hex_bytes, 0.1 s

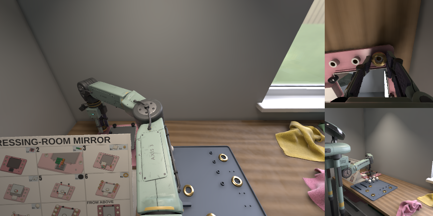R -336 501 545, 0 100 0, 5 0 100, 38. Base. Camera 548, 0 57 83, 100 0 0

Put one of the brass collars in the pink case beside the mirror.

807800833800800800C02800800800
